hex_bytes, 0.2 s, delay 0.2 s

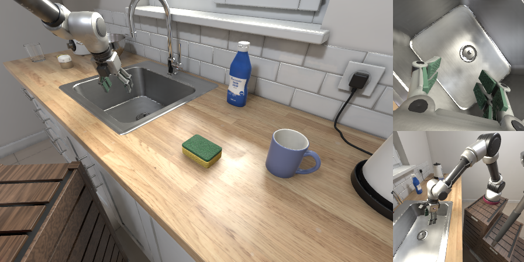R -316 344 758, 3 94 34, 99 0 -11, 80. Camera 1297, 0 60 80, 100 0 0

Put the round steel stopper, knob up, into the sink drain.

done
